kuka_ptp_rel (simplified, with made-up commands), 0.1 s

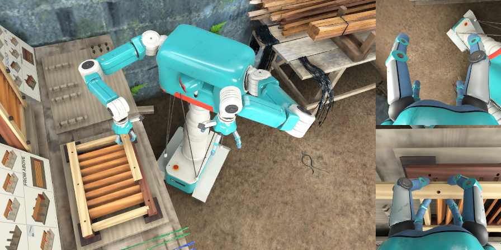R joints 72 48 -55 101 85 -101 64, 464 -182 113, -2 1 -100, 100 4 -2, 49, tips 0 -32 122, 32 0 122, 0 31 122, -31 0 122. L joints 101 64 -56 99 -66 113 -25, 415 236 343, 0 0 -100, 0 -100 0, 126, tips 0 73 123, 73 0 123, 0 -73 123, -73 0 123. Torso joints 386. Base. Camera 1036 343 1253, -55 -21 -81, -44 90 6

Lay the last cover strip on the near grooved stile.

R: PTP_REL {A1 1.93, A2 -4.18, A3 -0.88, A4 -5.95, A5 -1.02, A6 0.31, A7 -1.46}
R: GRIP(34.1)
L: PTP_REL {A1 0.02, A2 -0.07, A3 -0.03, A4 -0.06, A5 -0.02, A6 0.01, A7 0.01}
